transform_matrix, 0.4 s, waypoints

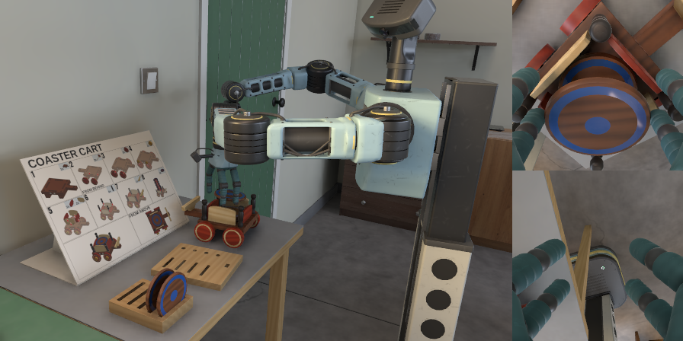R 561 -224 158, 1 -1 -100, -30 -95 0, 47, tips 19 -32 131, 19 32 131, -19 31 131, -19 -31 131. L 480 60 126, 0 0 -100, 68 -73 -1, 87, tips 19 51 131, 19 -51 131, -19 -52 131, -19 52 131. Base. Camera 91 1117 533, 26 -92 -28, -96 -28 5
right matrix: 0.954 -0.299 0.010 0.561 -0.299 -0.954 -0.006 -0.224 0.011 0.003 -1.000 0.158; gripper: 0.047; thumb: 0.019 -0.032 0.131; index: 0.019 0.032 0.131; middle: -0.019 0.031 0.131; ring: -0.019 -0.031 0.131
left matrix: 0.731 0.682 -0.003 0.480 0.682 -0.731 0.004 0.060 0.001 -0.005 -1.000 0.126; gripper: 0.087; thumb: 0.019 0.051 0.131; index: 0.019 -0.051 0.131; middle: -0.019 -0.052 0.131; ring: -0.019 0.052 0.131
base: 0.000 0.000 0.000

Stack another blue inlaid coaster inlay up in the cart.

right matrix: 0.954 -0.299 0.009 0.561 -0.299 -0.954 -0.006 -0.223 0.011 0.003 -1.000 0.158
left matrix: 0.720 0.694 -0.002 0.480 0.694 -0.720 0.003 0.060 0.000 -0.003 -1.000 0.094; thumb: 0.019 0.052 0.131; middle: -0.019 -0.046 0.132; ring: -0.019 0.046 0.132
